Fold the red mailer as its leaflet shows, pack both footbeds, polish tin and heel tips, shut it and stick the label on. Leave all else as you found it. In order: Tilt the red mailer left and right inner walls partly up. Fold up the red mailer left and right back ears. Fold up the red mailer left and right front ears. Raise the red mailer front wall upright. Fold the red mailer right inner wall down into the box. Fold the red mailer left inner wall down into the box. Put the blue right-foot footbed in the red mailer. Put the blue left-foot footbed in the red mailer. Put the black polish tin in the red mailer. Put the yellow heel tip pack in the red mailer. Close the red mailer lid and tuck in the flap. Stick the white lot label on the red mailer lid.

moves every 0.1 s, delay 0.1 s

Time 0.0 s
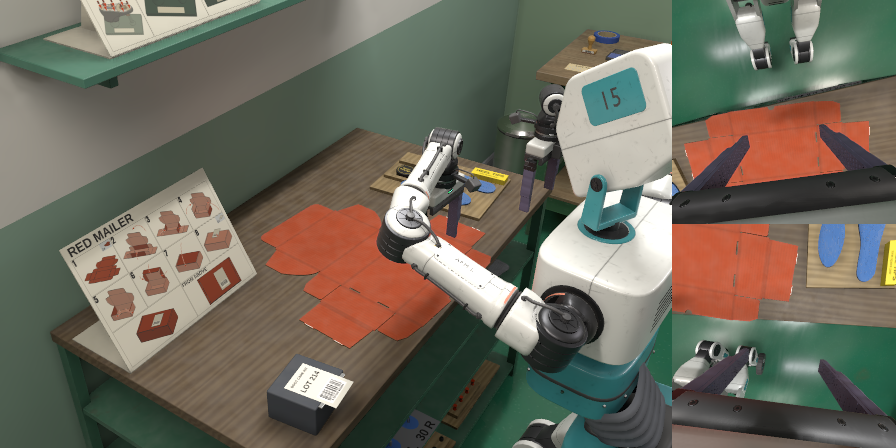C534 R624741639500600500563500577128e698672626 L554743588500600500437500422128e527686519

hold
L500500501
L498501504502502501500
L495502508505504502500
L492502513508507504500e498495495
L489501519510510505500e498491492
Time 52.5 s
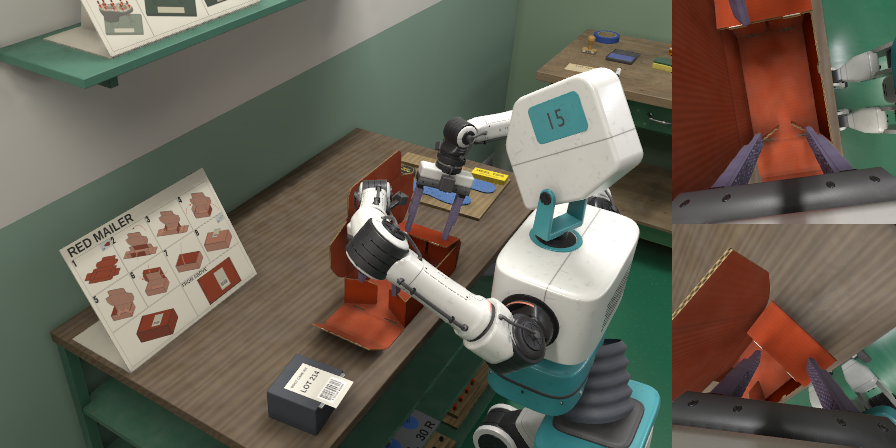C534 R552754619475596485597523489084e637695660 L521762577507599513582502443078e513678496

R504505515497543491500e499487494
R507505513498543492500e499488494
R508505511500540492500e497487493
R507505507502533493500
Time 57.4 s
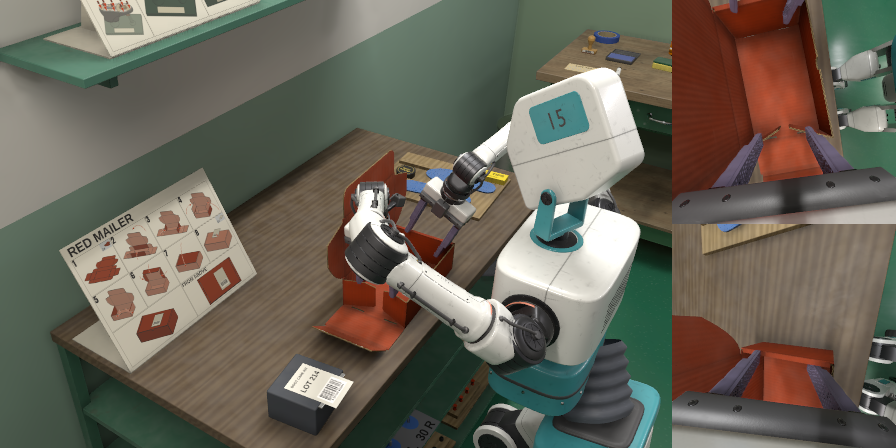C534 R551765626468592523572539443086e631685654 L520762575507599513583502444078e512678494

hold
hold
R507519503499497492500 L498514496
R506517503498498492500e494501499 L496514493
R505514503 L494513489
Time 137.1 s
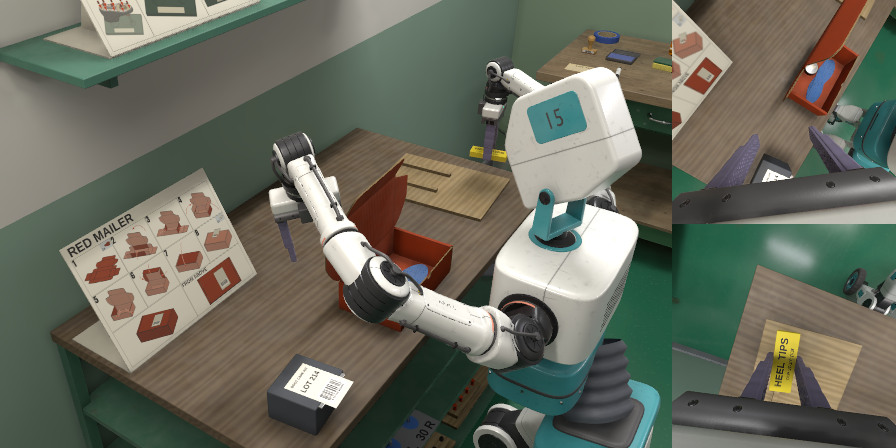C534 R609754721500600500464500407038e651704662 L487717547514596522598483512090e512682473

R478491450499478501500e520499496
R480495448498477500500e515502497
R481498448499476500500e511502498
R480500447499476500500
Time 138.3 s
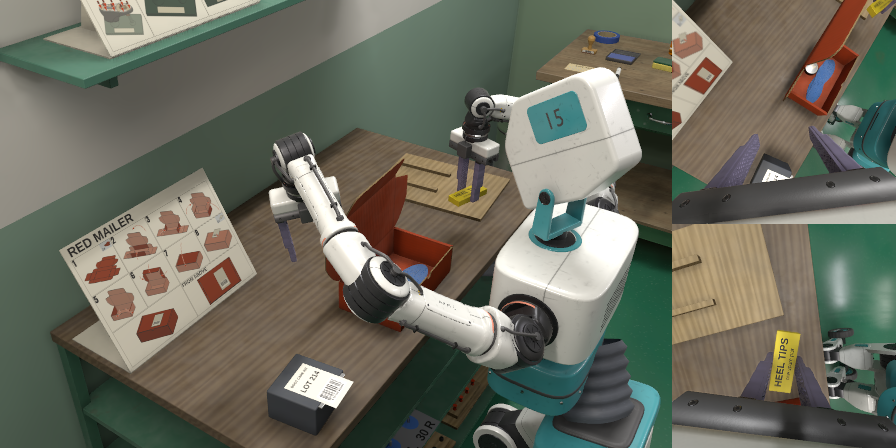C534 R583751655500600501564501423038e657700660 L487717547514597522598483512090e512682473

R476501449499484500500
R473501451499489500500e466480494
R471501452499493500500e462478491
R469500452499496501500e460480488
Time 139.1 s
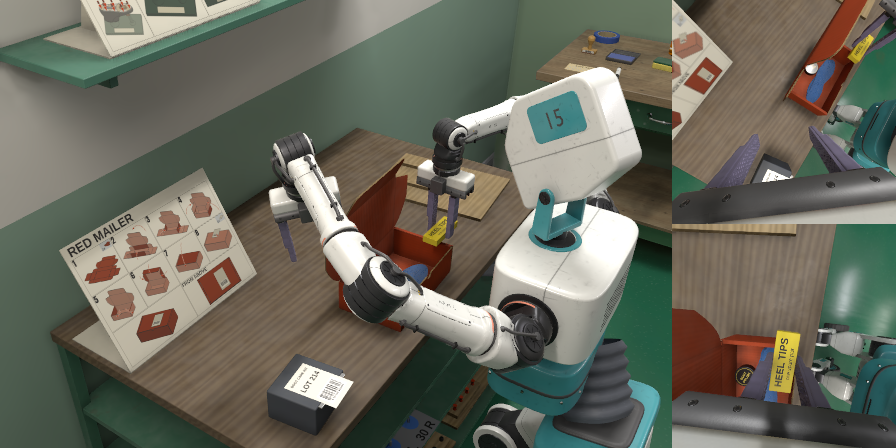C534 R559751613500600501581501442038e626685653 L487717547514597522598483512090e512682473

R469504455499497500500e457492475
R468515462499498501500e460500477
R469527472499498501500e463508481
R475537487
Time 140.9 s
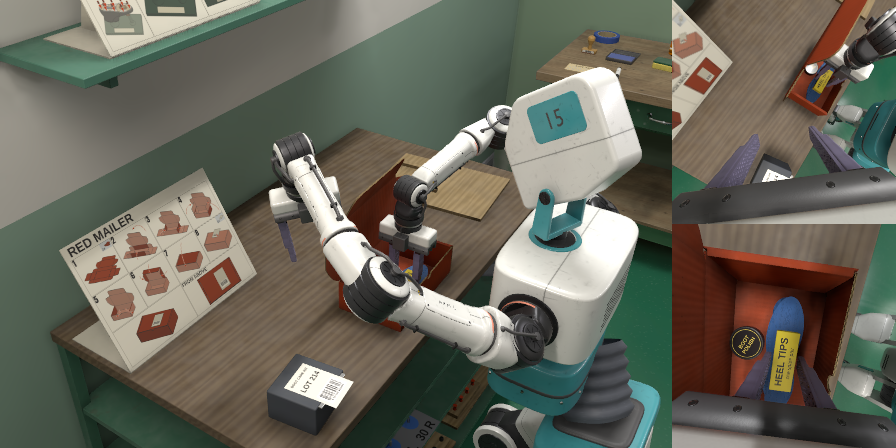C534 R538776595500600500584500446047e595692640 L487717547514597522598483513090e512682473

R506472497 L498503508496485500500e515478509
R507472496 L497503508496484499500e527465513
R507472495 L496501508497484500500e532462518
R510471498500501500503 L495500506497484500504e531468522
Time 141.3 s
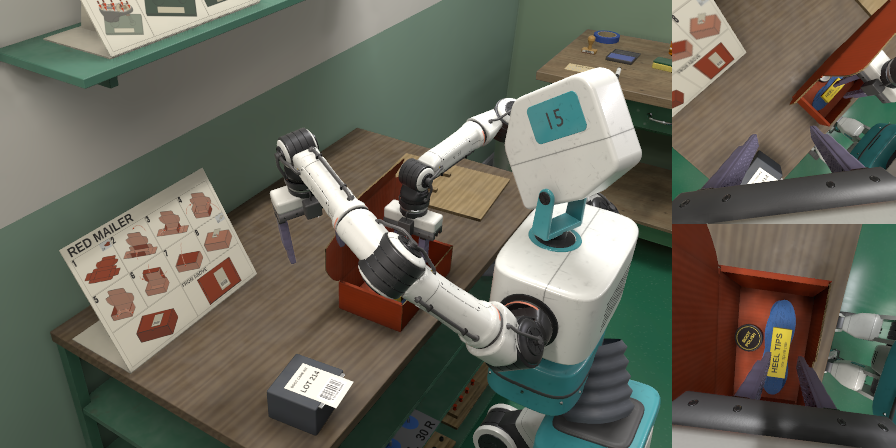C534 R540764593500600500584500446047e598687640 L486718551510598519592484536095e518673477

R517465506500504500500 L495501503498489500500e520481517
R521465512500506500500
R514479508 L499500500
L500500500
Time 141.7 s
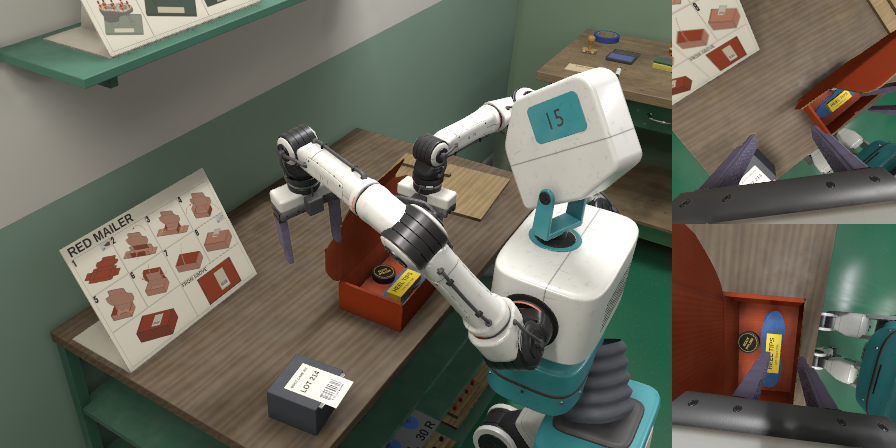C534 R547750596499600500581501441050e607681641 L485718552508598518587485547099e527664483

R500501500500501499500
hold
R500500500
hold
hold
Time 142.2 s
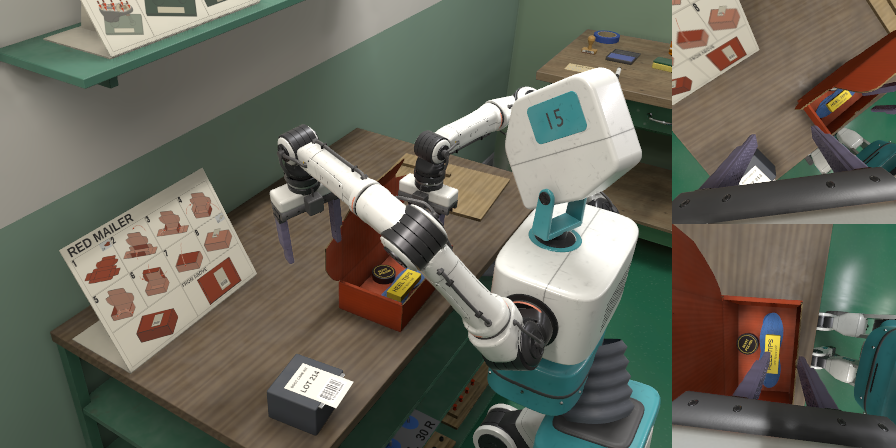C534 R548750596500600500580500440050e608680642 L484718552508598518587485547099e527664483

R504498506500502500503e507497502 L498500498500513503511e490508495
R509494512500505500507e515496506 L496501497501528506500e480518490
R514491519500508500500e522498510 L493502495501540508500e473527489
R518489524500510500512e526499513 L492501494502548509500e476525492
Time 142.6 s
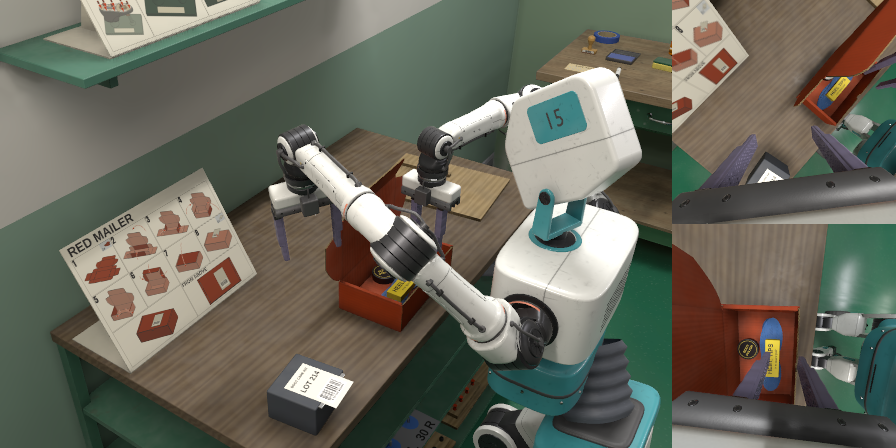C534 R550748600499600500577501436050e611679643 L483718551506598517597490521099e523668481

R519488527500512500500e529500513 L492501494502551509500e485517496
R520488527500512500504e529501511 L494501496501552509500e491510500
R520488528500512499500e528502510 L494502497501553509500e493508502
R520488528500512499505e527502509 L494502498501553509500e493508502
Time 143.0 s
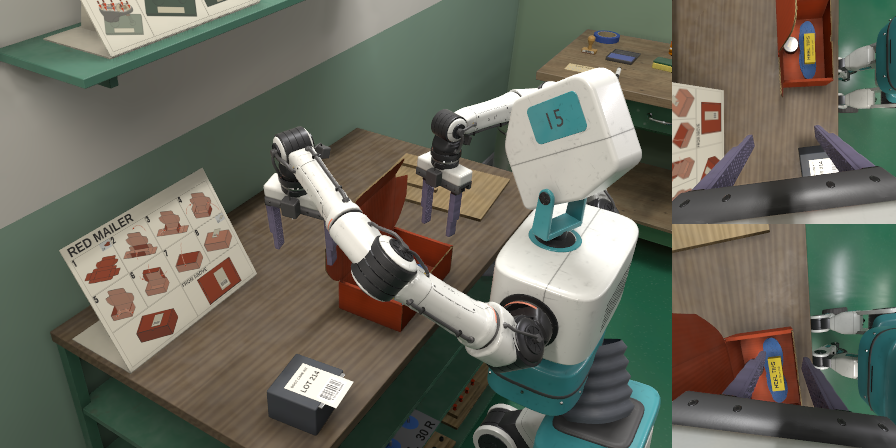C534 R559743611499600500565501424066e623680648 L480719549505599515585504447110e515676479

R517487528500514500500 L495502498500553509500e494507503
R514485528500516500504 L496501499500553508500e494506504
R511484529500518499500 L496501500500553508500e494506505
R508484529500520499504 L496502501500553507500e495506506
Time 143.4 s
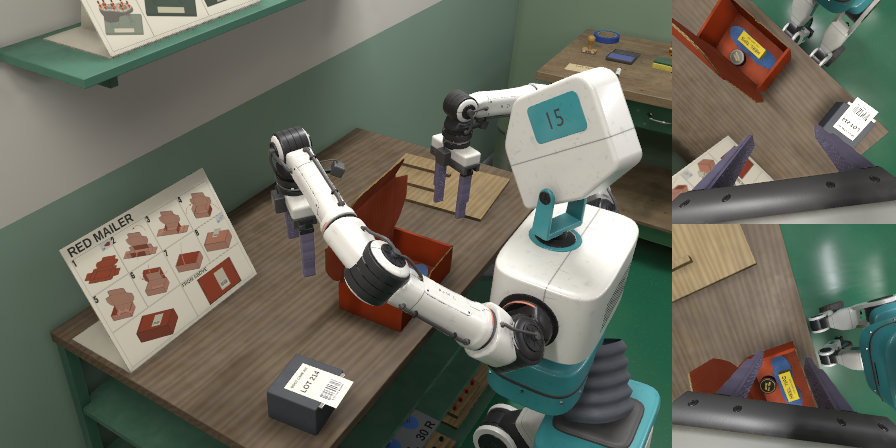C534 R566737623499600499546500411075e635681651 L478719549503599512520511403110e512679480

R505484529501522499500 L497502502499553507500e495506507
R504484528501522500504 L497501503499553507500
R504484528500522500500 L498501503499553506500
R504484528500522500504 L499501504499553506500e498502508
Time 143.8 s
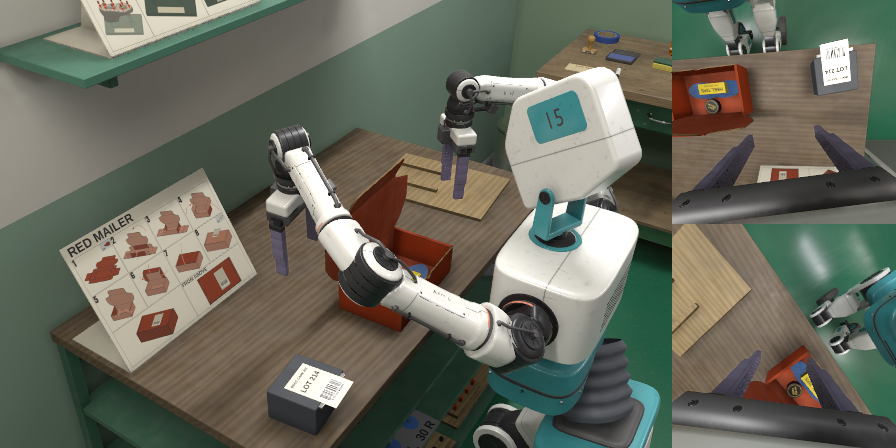C534 R569730636499600499515500401083e640680652 L477720550502600510443509418110e510682483

R503484528501522499500 L499501506499554505500e499501509
R503484527501522499505 L500501507499554505500e497503511
R500485526500522500500 L500502507498553505500e497505511
R496488525500522500504 L500502508498553504500e498504512
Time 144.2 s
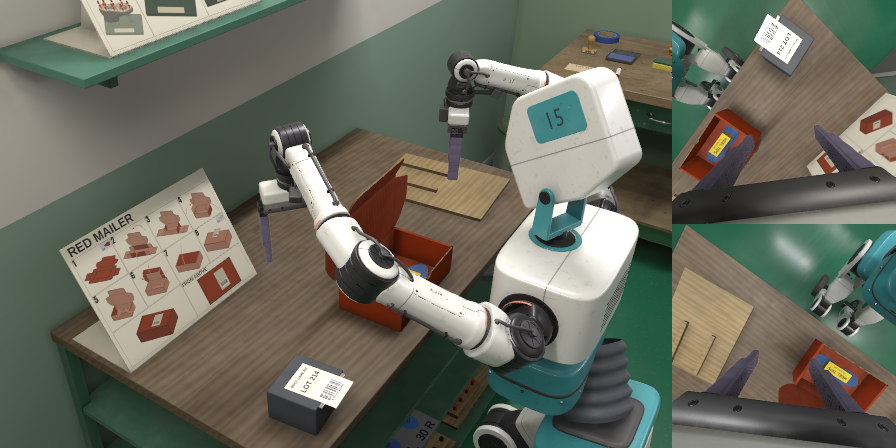C534 R570723648500600499481499402092e641679651 L476721552501600507401502484110e509683487

R488491521501522500500 L501501509498554503500e499503512
R480496517501522500505 L502501509499554503500e499501512
R472500512500520500500 L503502510499554503500e500500512
R467503508500519500504 L503502511498553502500e504495513
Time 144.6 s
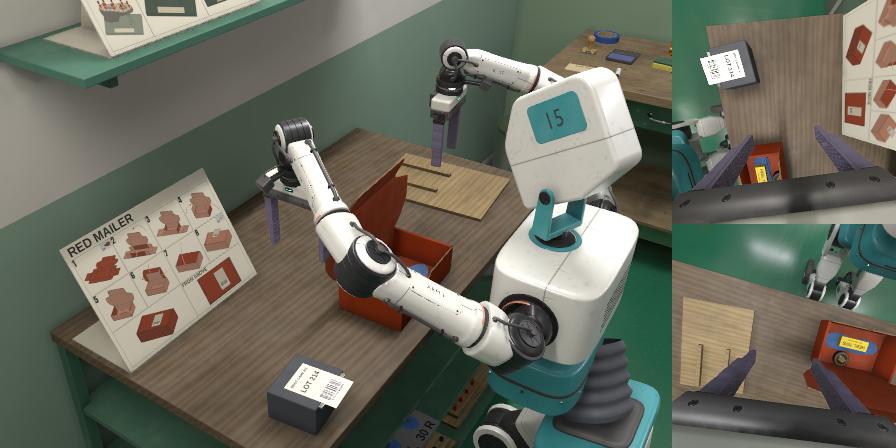C534 R564719656500600499450499413101e636677649 L477721556501600504420498560110e508685492

R465505506501519500500 L503501513498553502500e504495515
R465505506501518500505 L503500513498553501500e503500516
R466506502500516500500 L504502512498549501500e501503516
R467508496500513500500 L505503514499543500500e503500513
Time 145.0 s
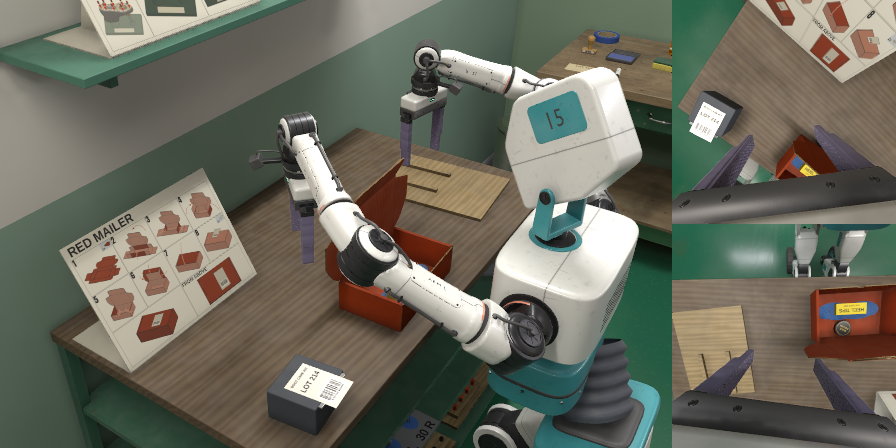C534 R549721659500600499428500430110e621676644 L479722561500600500487500599110e509684499

R471510486 L512507520500529500500e504497512
R476512479501500501500 L518512525500515500500e504499513
R482513475501496501500 L521514527500509500500e502502514
R486512475500494501500 L520514526500507500500e502503514
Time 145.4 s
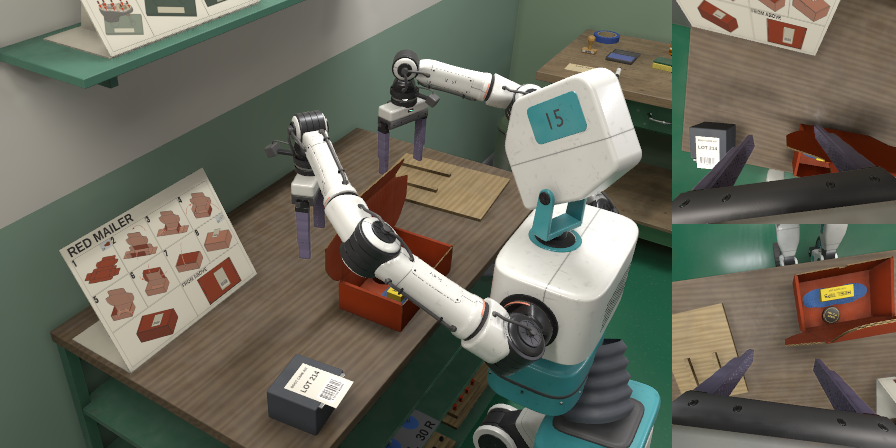C534 R537726653500600500423500436110e609678640 L484726570500600499525501597110e511684505

R490509480500495500500 L515510520500505500500
R494506488500497500500 L509506512500503500500
R497502494 L504503506
hold
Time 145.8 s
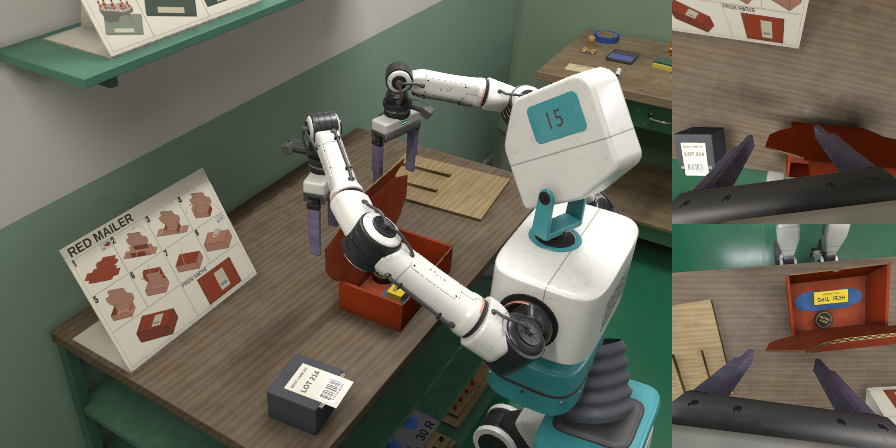C534 R533729645500600500427500431110e606678638 L490729578500600499532501595110e512685510

hold
R500500500
R499500498500499500500 L501500501500501500500
R496500489500495500500 L508500508500504500500
R493500481500493500500 L515500513500506500500
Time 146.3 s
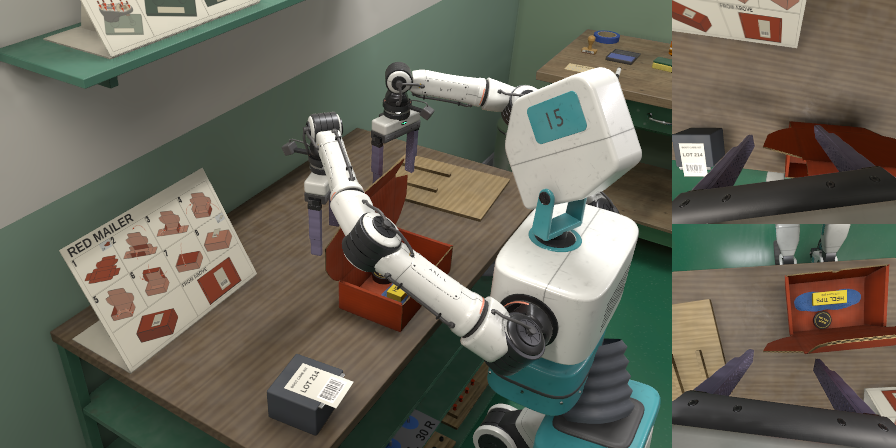C534 R533729644500600500428500430110e606678638 L491730579500600499533501595110e512685510

R498500484 L515500508500503500500
R505500490500502500500 L512500500500497500500
R507500490499510501500 L512499499501490499500
R506500490499517501500 L512499500502483499500e501494492
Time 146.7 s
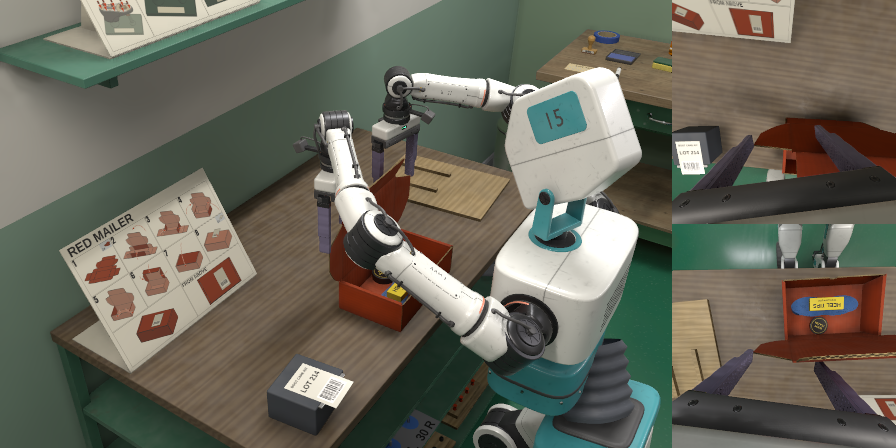C534 R533730639501600501430501429112e606677637 L496730580499600498533502594112e512684512

R505500488498520501500 L512499501502480500500
R503500487498520501500 L513499502501481500500
R501500487499519500500 L512500504501482499500
R500500487499517500500 L513500506501483499500
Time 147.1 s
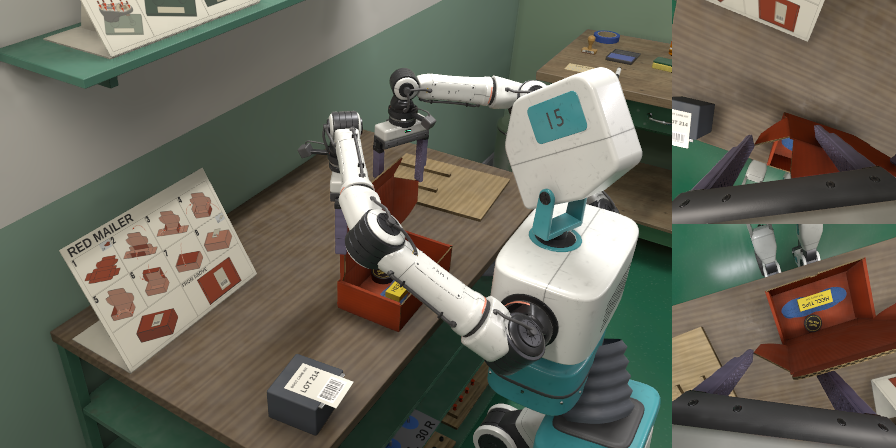C534 R536729635500600500413500451111e610674637 L501729580499600499506501600111e513682509

R499500485499515501500e502492493 L513500507500485499500
R498500485499513501500 L513500509500486500500
R496499485499511500500 L512499510501489500500
R495499485500508500500 L511499511501492500500e507495507
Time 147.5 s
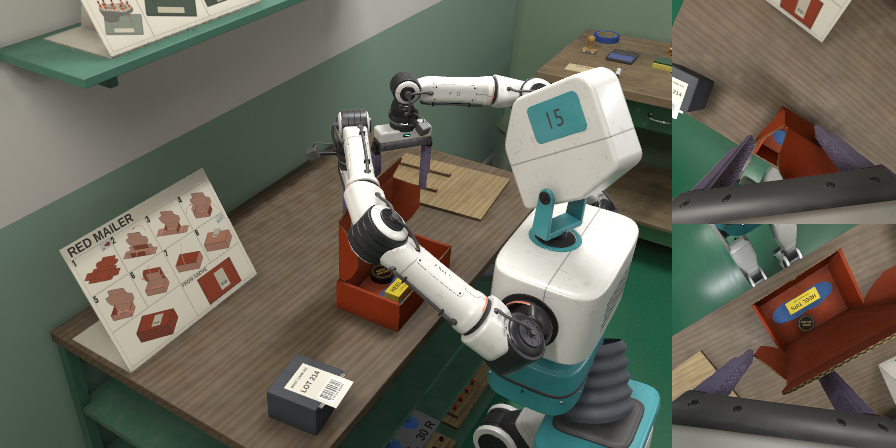C534 R535730629500600500404500471110e610671634 L506730583500600499484501599111e514681511

R494499485500506501500 L510500512501495500500e507495509
R494500485 L510500512501497500500
R498503489501501504500 L510503506502499503500
R505507492504500507500 L509507499505500507500
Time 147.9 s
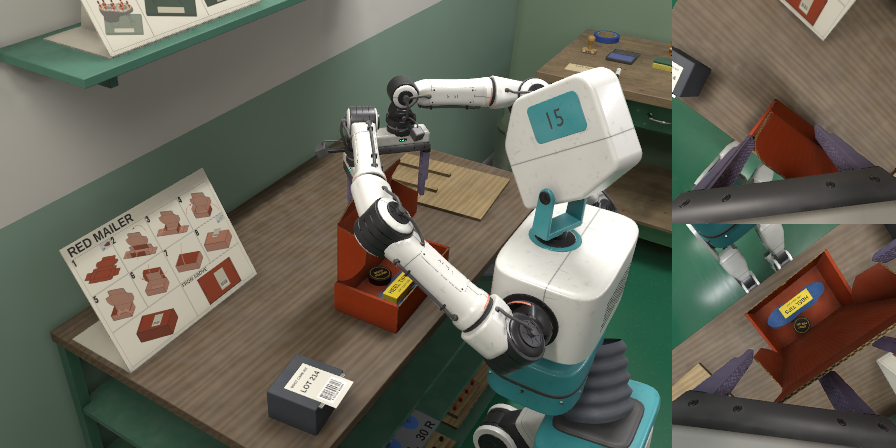C534 R533730624499600500402499479110e608670631 L510730587499600500477500597111e517679514

R512508493507500511500 L512508494508500511500
R514509491508500513500e538491509 L514508492509500513500
R515511490507500513500e534497512 L515509491508500512497
R516513490506499511500e528499510 L516512490506501511496
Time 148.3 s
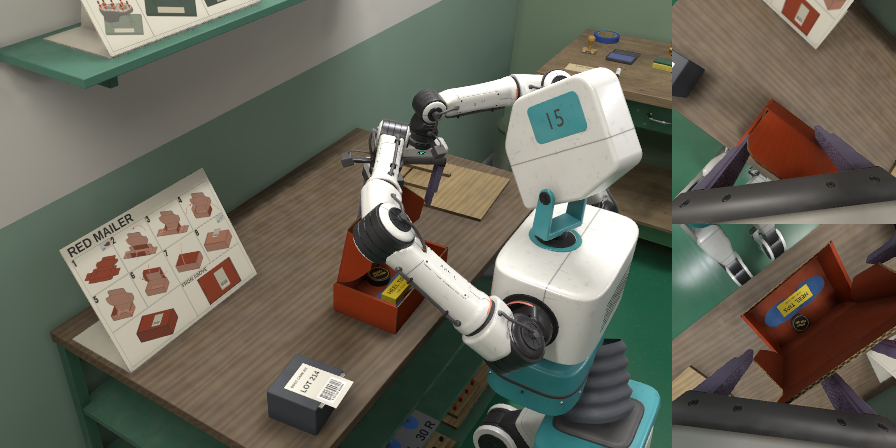C534 R538733620482598511403485479111e620666634 L515733584482598511477485596111e516676504

R516516490506499509500e523501509 L516516490506501510509
R515519491507499509500e518504509 L515519490505501510500
R514522491507499509500e513506510 L514522491504501510500e507492492
R513522492506499509500e509506509 L513523492504501510500e508492496
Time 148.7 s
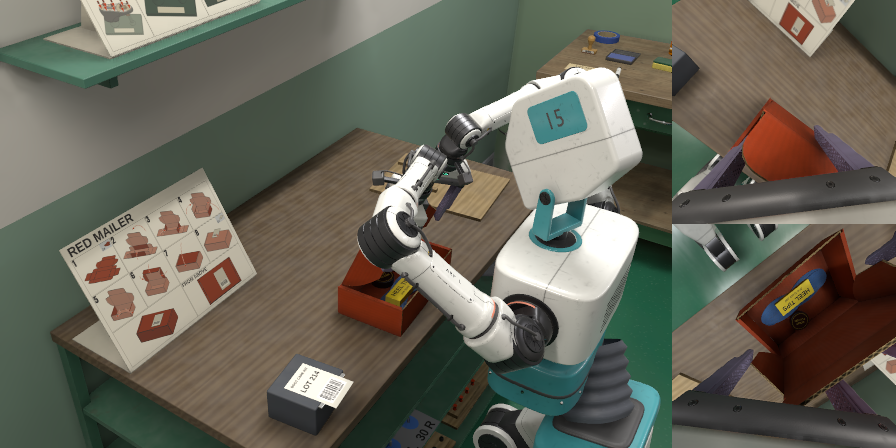C534 R544739616466592521407471477112e631666638 L522739580466592522481471594111e518672496

R510522494506499508500e504504506 L510521494504501508500e506494500
R508522495505499506500e499504504 L508522495503501506500
R505521497504498502500e496504503 L505522496499502504500
hold
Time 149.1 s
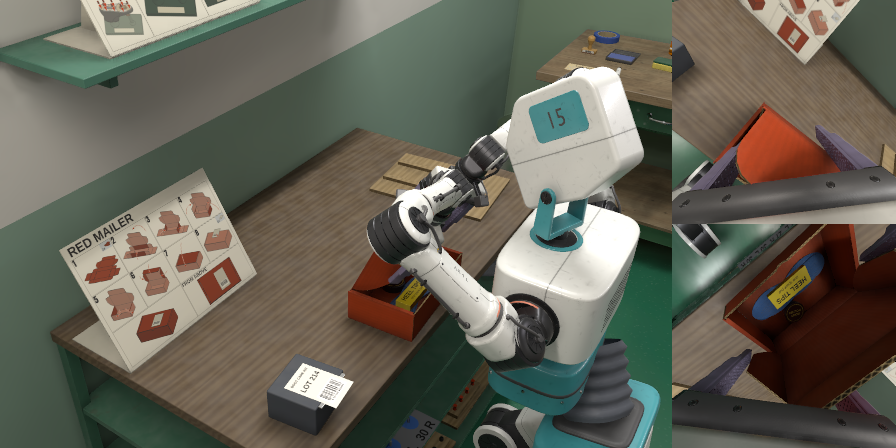C534 R547743614454584528412459477118e635668641 L525743578455584531483458589114e521668493

hold
hold
R503513500503496496500 L501514497
R503507501 L500509497
